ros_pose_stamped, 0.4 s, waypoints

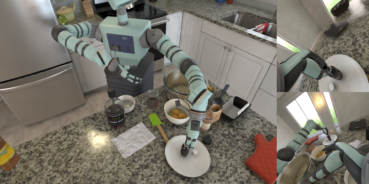R 381 233 1150, -61 71 -36, 79 56 -24, 80, tips 12 -7 104, 18 86 105, 3 85 105. L 623 540 1029, 0 -8 -100, -98 -21 2, 8, tips 13 -28 104, 17 -51 105, 4 -46 105. Camera 1077 525 1687, -69 -29 -66, -35 93 -5
right_pose: {position: {x: 0.3812, y: 0.2329, z: 1.1504}, orientation: {x: -0.439, y: -0.699, z: -0.167, w: 0.539}}
right_gripper: {position: 0.0796}
right_thumb: {thumb_x: 0.0124, thumb_y: -0.0069, thumb_z: 0.1043}
right_index: {index_x: 0.0181, index_y: 0.0856, index_z: 0.1052}
right_middle: {middle_x: 0.0031, middle_y: 0.0850, middle_z: 0.1047}
left_pose: {position: {x: 0.6229, y: 0.5399, z: 1.0294}, orientation: {x: 0.776, y: -0.629, z: 0.025, w: 0.032}}
left_gripper: {position: 0.0076}
left_thumb: {thumb_x: 0.0131, thumb_y: -0.0283, thumb_z: 0.1040}
left_index: {index_x: 0.0172, index_y: -0.0509, index_z: 0.1054}
left_middle: {middle_x: 0.0039, middle_y: -0.0461, middle_z: 0.1050}

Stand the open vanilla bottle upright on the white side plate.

right_pose: {position: {x: 0.3812, y: 0.2331, z: 1.1503}, orientation: {x: -0.439, y: -0.699, z: -0.167, w: 0.539}}
right_gripper: {position: 0.0794}
right_thumb: {thumb_x: 0.0123, thumb_y: -0.0067, thumb_z: 0.1044}
right_index: {index_x: 0.0182, index_y: 0.0855, index_z: 0.1052}
right_middle: {middle_x: 0.0031, middle_y: 0.0852, middle_z: 0.1047}
left_pose: {position: {x: 0.6233, y: 0.5399, z: 1.0201}, orientation: {x: 0.776, y: -0.629, z: 0.025, w: 0.032}}
left_gripper: {position: 0.0000}
left_thumb: {thumb_x: 0.0141, thumb_y: -0.0363, thumb_z: 0.1020}
left_index: {index_x: 0.0168, index_y: -0.0412, index_z: 0.1022}
left_middle: {middle_x: 0.0039, middle_y: -0.0451, middle_z: 0.1050}
